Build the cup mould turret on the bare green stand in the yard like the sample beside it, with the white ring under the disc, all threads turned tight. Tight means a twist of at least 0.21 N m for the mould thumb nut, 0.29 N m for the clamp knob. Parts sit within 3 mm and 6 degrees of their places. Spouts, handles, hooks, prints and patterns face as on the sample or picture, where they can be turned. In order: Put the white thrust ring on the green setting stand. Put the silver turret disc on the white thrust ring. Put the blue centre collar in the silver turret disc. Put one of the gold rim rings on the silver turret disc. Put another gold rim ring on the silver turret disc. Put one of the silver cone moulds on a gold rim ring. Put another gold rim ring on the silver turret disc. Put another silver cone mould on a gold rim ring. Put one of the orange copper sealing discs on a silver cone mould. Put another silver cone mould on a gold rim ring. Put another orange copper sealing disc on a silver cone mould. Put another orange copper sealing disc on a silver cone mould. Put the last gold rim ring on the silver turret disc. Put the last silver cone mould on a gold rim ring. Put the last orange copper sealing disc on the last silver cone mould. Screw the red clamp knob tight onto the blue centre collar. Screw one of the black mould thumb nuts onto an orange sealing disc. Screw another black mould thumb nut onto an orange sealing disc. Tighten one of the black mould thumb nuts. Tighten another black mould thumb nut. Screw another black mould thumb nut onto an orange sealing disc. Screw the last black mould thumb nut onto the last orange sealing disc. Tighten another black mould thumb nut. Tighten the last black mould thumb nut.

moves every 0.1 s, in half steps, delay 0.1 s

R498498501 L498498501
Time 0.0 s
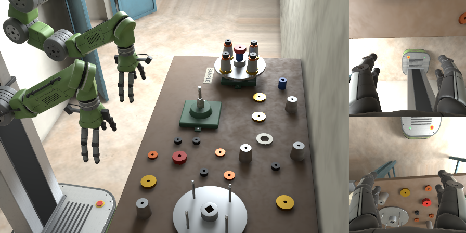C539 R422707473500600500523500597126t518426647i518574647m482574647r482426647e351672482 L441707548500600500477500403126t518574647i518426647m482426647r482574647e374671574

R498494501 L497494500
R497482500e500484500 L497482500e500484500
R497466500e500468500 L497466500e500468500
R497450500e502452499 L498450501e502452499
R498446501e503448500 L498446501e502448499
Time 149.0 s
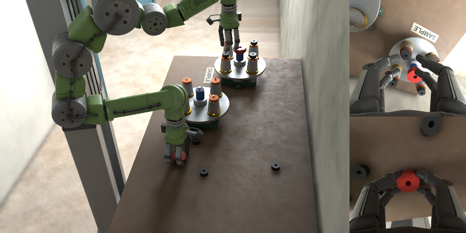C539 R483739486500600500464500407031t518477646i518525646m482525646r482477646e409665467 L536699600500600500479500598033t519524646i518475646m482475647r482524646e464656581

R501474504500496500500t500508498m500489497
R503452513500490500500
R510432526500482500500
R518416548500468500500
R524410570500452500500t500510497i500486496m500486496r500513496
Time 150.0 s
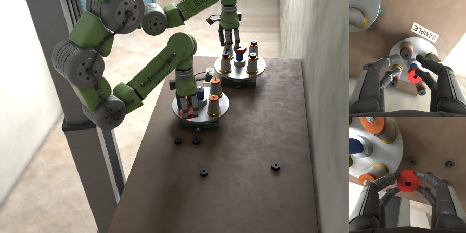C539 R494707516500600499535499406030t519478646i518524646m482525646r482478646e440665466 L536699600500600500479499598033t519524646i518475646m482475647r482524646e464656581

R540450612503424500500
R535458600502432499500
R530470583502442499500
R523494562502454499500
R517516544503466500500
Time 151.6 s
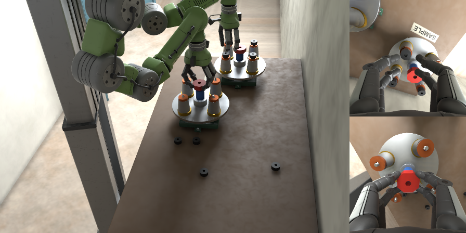C539 R503705544500600500593500463030t519478646i518524646m482524646r482478646e458661484 L536699600500600500479500598033t519524646i518475646m482475647r482524646e464655581

R499502498502550499500
R499500498502586499500
R500500500500608500500
R500500500498620501500
R500500497500622500500
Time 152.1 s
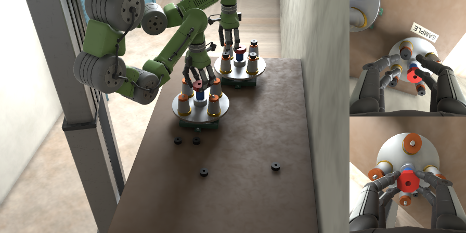C539 R504706544500600500554500416030t519478646i518524646m482524646r482478646e458664485 L536699600500600500479500598033t519524646i518475646m482475647r482524646e464655581

R500500497500624500500
R500500497500622500500
R500500497500622500500
R500500497500622500500
R500500497500624500500
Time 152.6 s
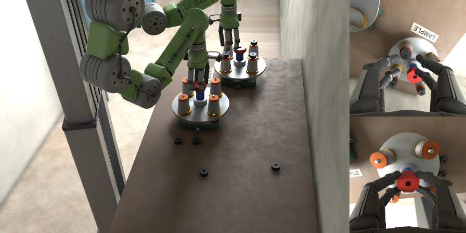C539 R504706544500600500451500413030t519478646i518524646m482524646r482478646e459669486 L536699600500600500479500598033t519524646i518475646m482475647r482524646e464655581

R500500497500622500500i501485495m501485495r501515495
R500500497500622500500i501485495m501485495r501515495
R499500496500622500500i501485495m501485495r501515495
R499500496500622500500i501485496m501484496r501515496
R497500497500622500500i501485495m501484495r501515495
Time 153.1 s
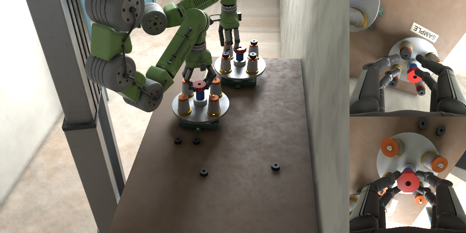C539 R504706544501600500400501502030t519478646i518524646m482524646r482478646e460672487 L536699600500600500479500598033t519524646i518475646m482475647r482524646e464655581

R497500497501622502500i501485495m501484495r501515495
R497500497501622502500i501485495m501484495r501515495
R497500497500622500500i501485495m501484495r501515495
R497500497500622500500i502485495m502484495r502514495
R497500497500622500500i502484495m502484495r502514495
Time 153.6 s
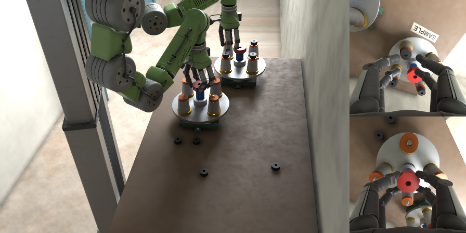C539 R504706544501600500454500589030t519478646i518524646m482524646r482478646e460672487 L536699600500600500479500598033t519524646i518475646m482475647r482524646e464655581

R499500498501622502500i502485495m502484495r502514495
R499500498501622502500i502485495m502484495r502514495
R499500498500624500500i502485495m502485495r502515495
R497500500500624500500t499511497i502485496m502485496r502514496
R497500500500622500500i502485496m502485496r502514496
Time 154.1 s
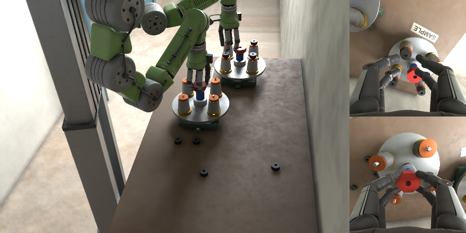C539 R504706544500600500556500583030t519478646i518524646m482524646r482478646e460672487 L536699600500600500479500598033t519524646i518475646m482475647r482524646e464655581

R499500498500616500500i502484495m502485495r502514495
R499500498500604500500t499511496i502485495m502485495r502515495
R499500498500574500500i502485495m502485495r502515495
R499500498502544499500i502485495m502485495r502515495
R499500498502520499500i502485496m502485496r502514496
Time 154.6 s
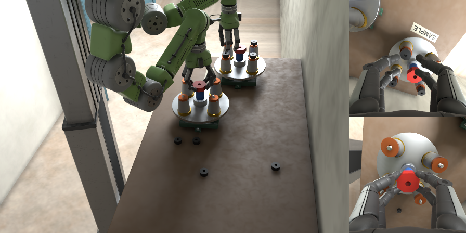C539 R503706544500600500599500513030t518478646i518524646m482524646r482478646e460672487 L536699600500600500479500598033t519524646i518475646m482475647r482524646e464655581

Ri502485496m502485496r502514496
Ri502485496m502485496r502514496
Ri502485495m502485495r502514495
Rt499509498i502489497m502488497r502511497
R499500498500498500500t500503499i501496499m501496499r501504499
Rt500499500i500501500m500501500r500499500
R499500498500496500500t500499500i500501500m500501500r500499500
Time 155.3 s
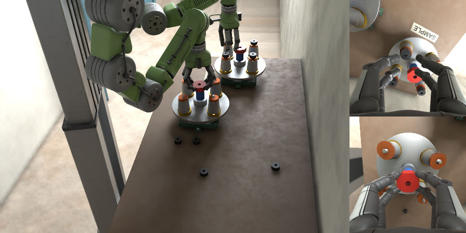C539 R504706544500600500600500508031t519477646i518524646m482525646r482477646e460672487 L536699600500600500479500598033t519524646i518475646m482475647r482524646e464655581

R499500498500490500500t500498500i500502500m500502500r500499500
R499500498500468500500t500498500i500502500m500503500r500498500
R499500498499442498500t500494500i500505500m500505500r500495500
R499500498499412498500t500494500i500505500m500506500r500494500
R499500498500392500500t499494500i500503500m500505500r500496500
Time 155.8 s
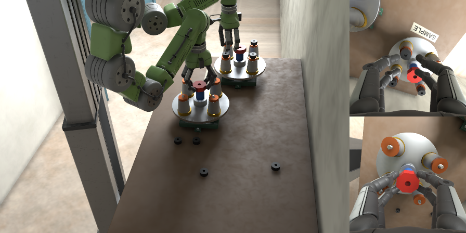C539 R504707544500600500593500536041t519472647i518528646m482529646r482473646e460671487 L536699600500600500479500598033t519524646i518475646m482475647r482524646e464655581

R499500498501382502500t500498500m500501500
R499500498500378500500
R499500498502376499500t500501500
R499498498500376500500
R499498498500378500500
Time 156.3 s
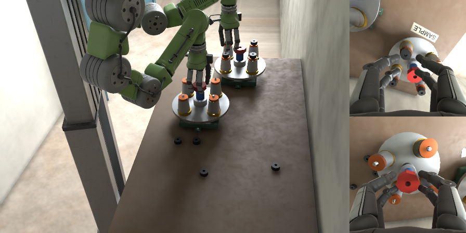C539 R504707544500600500514500599046t519469647i518530646m482531646r482470646e459666485 L536699600500600500479500598033t519524646i518475646m482475647r482524646e464655581

R499498498500378500500
R496500498500378500500
R499500498500378500500
R499500498500378500500
R499498498500378500500
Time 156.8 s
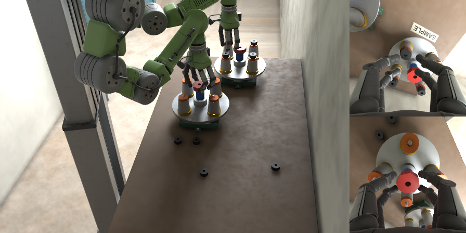C539 R504707544500600500420500559045t518469647i518530646m482531646r482470646e458662485 L536699600500600500479500598033t519524646i518475646m482475647r482524646e464655581

R497498500502378499500
R497498500502378499500
R499500498500376500500
R499500498500378500500
R497500497500378500500
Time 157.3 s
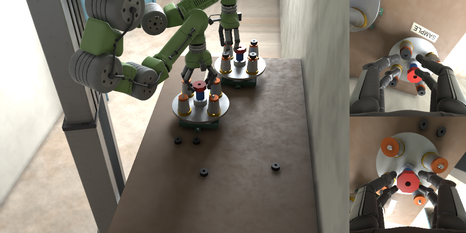C539 R504707544500600500410500457045t518469647i518530646m482531646r482470646e457657484 L536699600500600500479500598033t519524646i518475646m482475647r482524646e464655581

R499498498500378500500
R499498498500376500500
R497498500502378499500e499490498
R497500500502378499500
R499498498500378500500e500504500 Le500498500
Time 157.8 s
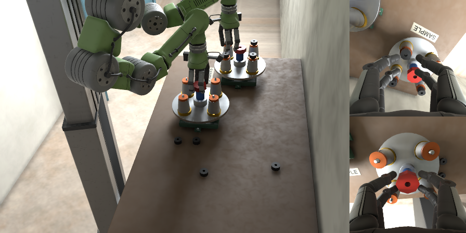C539 R504707544500600500495500400045t518469647i518530646m482531646r482470646e457653483 L536699600500600500479500598033t519524646i518475646m482475647r482524646e464655581

R499498498500384500500
R499500498500396500500e500506500 Le500498500
R499498498500426500500
R499500498500456500500
R497498500500480500500
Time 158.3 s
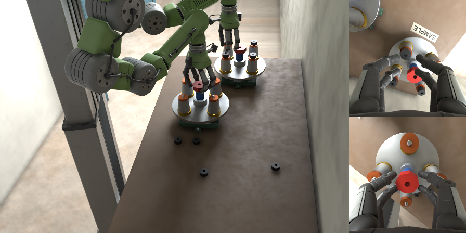C539 R504707544500600500572500431045t518469647i518530646m482531646r482470646e457653483 L536699600500600500479500598033t519524646i518475646m482475647r482524646e464655581

R496500498
hold
R499500498
Rt500503500i500498500m500498500r500502500
Rt500505500i500496500m500496500r500505500
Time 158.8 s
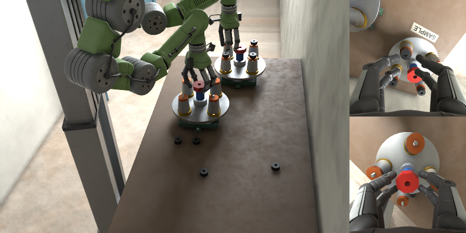C539 R504707544500600500576500435045t518470647i518530646m482531646r482470646e457653483 L536699600500600500479500598033t519524646i518475646m482475647r482524646e464655581

R499498498500502500500t500505500
R499498498500506500500t500505500i500496500m500496500r500504500
R499498498500512500500t500505500i500496500m500496500r500501500
R499500498502532499500t500499500i500496500m500496500r500499500
R499500498502556499500t500499500i500501500m500496500r500499500
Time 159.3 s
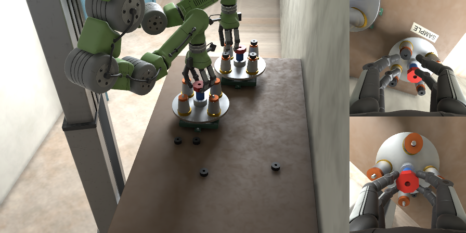C539 R504707544500600500568500427035t518475647i518526646m482525646r482473647e457654483 L536699600500600500479500598033t519524646i518475646m482475647r482524646e464655581

R499500498500586500500m500499500
R497500500500610500500t500507499i500494499m500495499r500507499
R497500500500622500500t500511497i500487497m500489497r500514497
R497498500500622500500t500514496i500482495m500484495r500518495
R499498498500622500500m500484495
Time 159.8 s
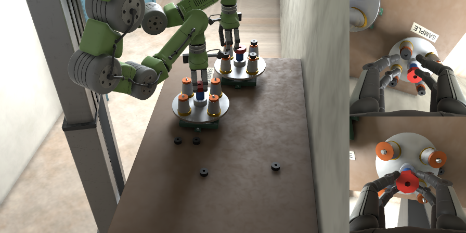C539 R504707544500600500483500401032t519477646i518524646m482523646r482475646e457659484 L536699600500600500479500598033t519524646i518475646m482475647r482524646e464655581

R499498498500622500500
R499498498500622500500
R499498498500622500500
R499498498500624500500
R499498498500624500500
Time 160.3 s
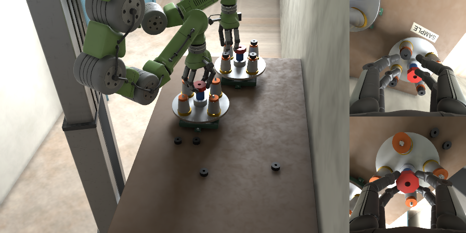C539 R504707544500600500405500468031t519477646i518524646m482523646r482475646e458664485 L536699600500600500479500598033t519524646i518475646m482475647r482524646e464655581

R499498498500622500500
R499498498500622500500e501508502
R499498498500622500500
R499498498500624500500e501500502
R499498498500624500500e501498502
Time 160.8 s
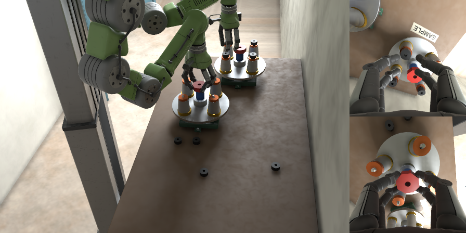C539 R504707544500600500427500569031t519477646i518524646m482523646r482476646e459667485 L536699600500600500479500598033t519524646i518475646m482475647r482524646e464655581

R499498498500622500500e500496500
R499498498500622500500e500498500
R499498498500622500500
R499498498500624500500e503504503
R499498498500624500500e501500502
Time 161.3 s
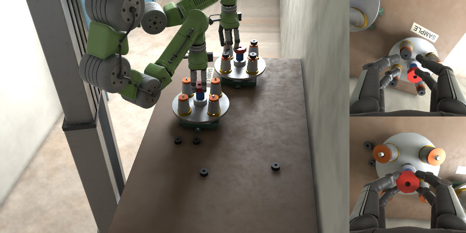C539 R504707544500600500526500596031t519477646i518524646m482523646r482476646e459668486 L536699600500600500479500598033t519524646i518475646m482475647r482524646e464654581

R499498498500622500500e499494498 Le501508502
R499498498500622500500
R499498498500616500500
R499498498502604499500
R499498498502574499500
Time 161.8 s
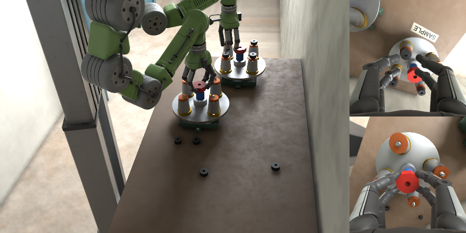C539 R504707544500600500596500528031t519477646i518524646m482523646r482475646e459670486 L536699600500600500479500598033t519524646i518475646m482475647r482524646e464655581

R499498498500544500500
R499498498500520500500t499509497i500486496m500487496r500513496
hold
hold
Rt500507498i500489497m500490497r500511497
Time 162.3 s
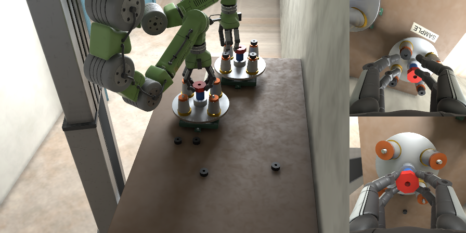C539 R504707544500600500600500507031t518477646i518524646m482523646r482475646e459671486 L536699600500600500479500598033t519524646i518475646m482475647r482524646e464655581

R499498498500498500500t500503499i500496499m500496499r500504499
R499498498500496500500t500499500i500501500m500501500r500499500
R499498498500490500500t500499500i500501500r500499500
R497498497500468500500t500498500i500502500m500502500r500499500
R497498497500442500500t500498500i500502500m500503500r500498500
R499500498500414500500t500495500i500505500m500506500r500496500
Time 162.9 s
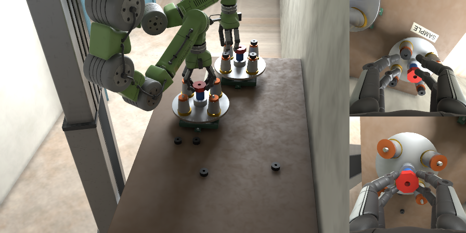C539 R504707544500600500597500523036t519474647i518526646m482525646r482473647e459670486 L536699600500600500479500598033t519524646i518475646m482475647r482524646e464655581

R499500498500392500500t499495500i500504500m500506500r500497500
R497500497500380500500t499495500m500505500
R497498497500376500500t500498500m500502500
R499498498500378500500t500500499
R497500500500378500500t500501500m500499500
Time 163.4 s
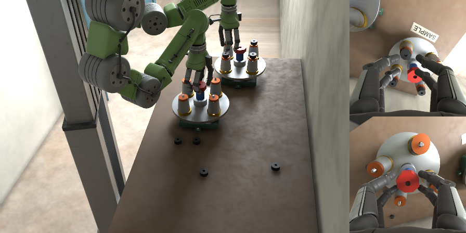C539 R504707544500600500535500593046t518468647i518530647m482531646r482470647e458666485 L536699600500600500479500598033t519524646i518475646m482475647r482524646e464655581

R497500500500378500500
R497498500502376499500
R499498498502376499500
R499500498500378500500
R499500498500378500500
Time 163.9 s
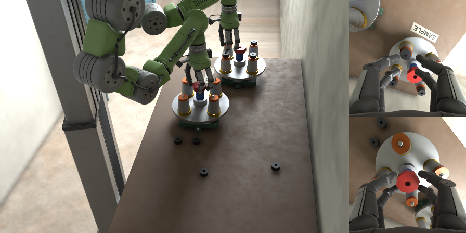C539 R504707544500600500434500575045t518469647i518530647m482531646r482470647e458661484 L536699600500600500479500598033t519524646i518475646m482475647r482524646e464655581

R499498498500378500500
R497498500500378500500
R499498498500378500500
R499500498502378499500
R499500498502376499500
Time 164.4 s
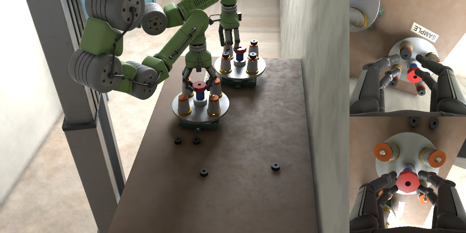C539 R504707544499600500403499478045t518469647i518530647m482531646r482470647e457656484 L536699600500600500479500598033t519524646i518475646m482475647r482524646e464655581

R496498498502376499500
R497498500500378500500
R499500498500378500500e500494500
R499498498500378500500e500502500
R499498498502378499500
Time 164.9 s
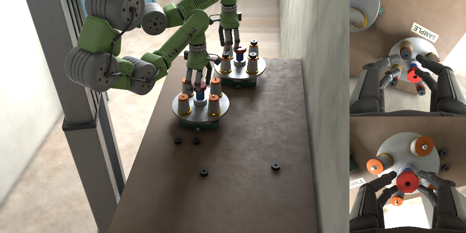C539 R504707544499600500474500403045t518469647i518530647m482531646r482470647e457654483 L536699600500600500479500598033t519524646i518475646m482475647r482524646e464656581

R499498498502378499500e499502498 Le500498500
R499500498500384500500
R499500498500396500500
R497498500500424500500
R497498500500456500500
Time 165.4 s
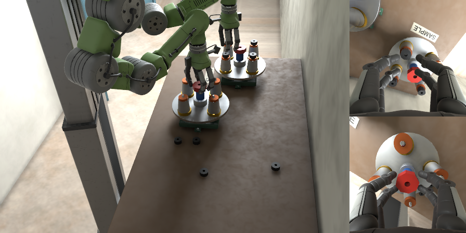C539 R504707544500600500566500425045t518469647i518530647m482531646r482470647e457652483 L536699600500600500479500598033t519524646i518475646m482475647r482524646e464655581

R497500500500480500500
R499500498
Re500518497
hold
hold
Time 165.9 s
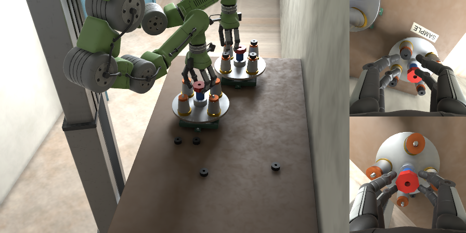C539 R504707544500600500576500435045t518469647i518530647m482531646r482470647e457653483 L536699600500600500479500598033t519524646i518475646m482475647r482524646e464655581

R497498500500502500500t500503500i500497500m500498500r500503500
R497498500502504499500t500505500i500495500m500495500r500505500
R499498498502506499500t500505500r500505500
R499500498500510500500t500505500i500495500m500496500r500501500
R499500498500532500500t500505500i500501500m500496500
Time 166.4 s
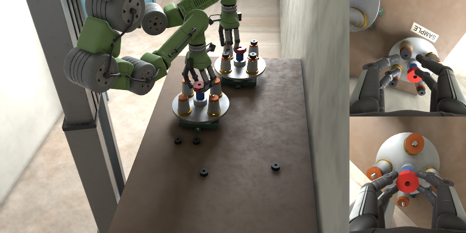C539 R504707544500600500574500433037t518474647i518527647m482526646r482472647e457653483 L536699600500600500479500598033t519524646i518475646m482475647r482524646e464655581

R499500498500558500500t500501500i500501500m500496500
R497500497500586500500t500502500i500498500m500499500r500502500
R497500497500608500500t500506498i500491498m500493498r500509498
R499500498500620500500t500512496i500484496m500487496r500515496
R499500498500624500500t500514495i500483494m500483494r500517494
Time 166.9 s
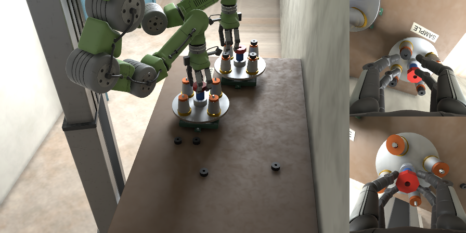C539 R504707544500600500516500401034t518475647i518525647m482525646r482474647e457657483 L536699600500600500479500598033t519524646i518475646m482475647r482524646e464655581

R499498498500622500500i500484495m500484495r500516495
R499498498500622500500i500484495
R499498498500622500500m500484495
R499498498500624500500
R499498498500624500500
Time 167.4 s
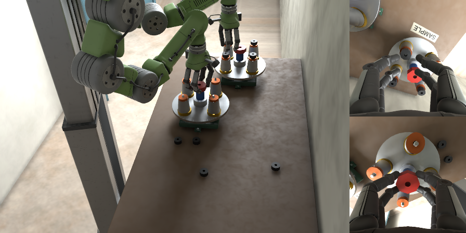C539 R504707544500600500420500440032t518476646i518524646m482524646r482476646e458663484 L536699600500600500479500598033t519524646i518475646m482475647r482524646e464655581

R499498498500622500500
R499498498500622500500
R499498498500622500500
R499498498500624500500e501506502
R499498498500624500500
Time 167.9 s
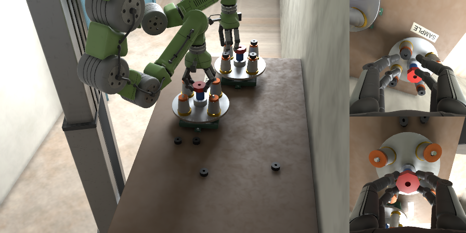C539 R504707544500600500409500542032t518476646i518524646m482524646r482476646e459667485 L536699600500600500479500598033t519524646i518475646m482475647r482524646e464655581

R499498498500622500500e501500502
R499498498500622500500e501500502
R499498498500622500500e501498502
R499498498500622500500e500500500
R499498498500622500500e501500502
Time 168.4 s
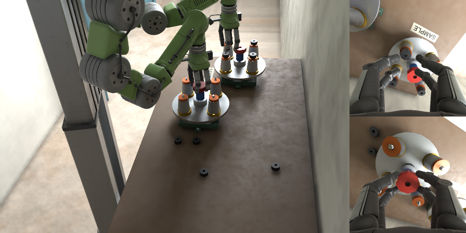C539 R504707544500600500494500600032t518476646i518524646m482524646r482476646e459668486 L536699600500600500479500598033t519524646i518475646m482475647r482524646e464655581

R499498498500624500500e501500502
R499498498502624499500e499500498
R499498498502622499500
R499498498500616500500e501506502
R499498498500604500500
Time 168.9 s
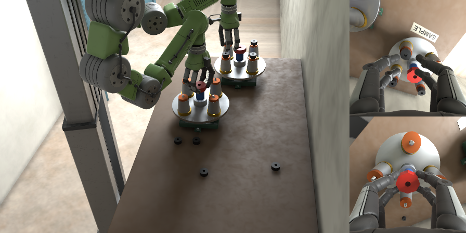C539 R504707544500600500585500553032t518476646i518524646m482524646r482476646e459669486 L536699600500600500479500598033t519524646i518475646m482475647r482524646e464655581

R499498498500574500500
R499498498500544500500
R499498498500520500500
Rt500508498i500489497m500489497r500509498
hold
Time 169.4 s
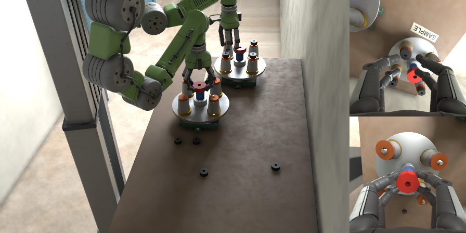C539 R504707544500600500600500507032t518476646i518524646m482524646r482476646e459670486 L536699600500600500479500598033t519524646i518475646m482475647r482524646e464655581

Rt500510497i500487496m500487496r500511497
Rt500508497i500490497m500490497r500510497
Rt500503499i500496499m500496499r500503499
R499498498500498500500t500499500i500501500m500501500r500499500
R499498498500496500500t500499500i500501500m500501500r500499500
R497498497500490500500t500498500i500502500m500502500r500499500
R497498497502468499500t500498500i500502500m500503500r500498500
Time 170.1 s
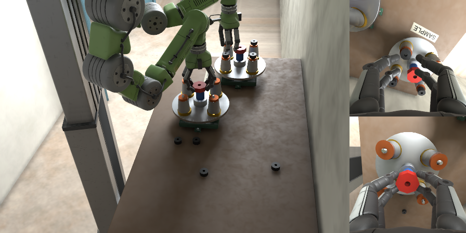C539 R504707544500600500599500511037t519474647i518526646m482526646r482473647e459670486 L536699600500600500479500598033t519524646i518475646m482475647r482524646e464655581

R499500498500442500500t500496500i500504500m500504500r500496500
R499500498500414500500i500504500m500503500r500496500
R499500498500392500500r500498500
R497498497500380500500i500501500
R499498498500378500500m500501500
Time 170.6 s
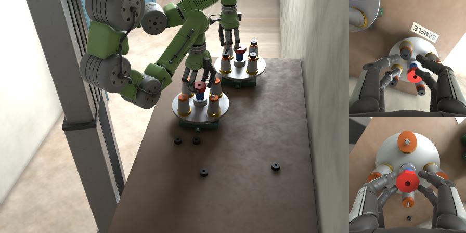C539 R504707544500600500564500577045t519470647i518531647m482529646r482469647e459667485 L536699600500600500479500598033t519524646i518475646m482475647r482524646e464655581

R497500500500378500500
R497500500500378500500
R497498500500378500500
R499498498500376500500
R499500498502376499500
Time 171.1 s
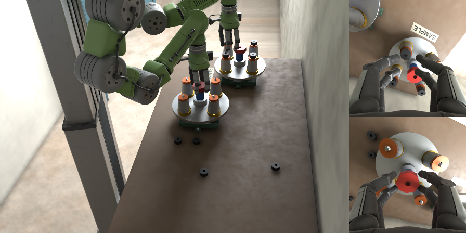C539 R504707544500600500462500592045t519470647i518531647m482530646r482469647e458662485 L536699600500600500479500598033t519524646i518475646m482475647r482524646e464655581

R497500497500378500500
R497500497500378500500
R497498500500378500500
R499498498500378500500
R499498498502378499500
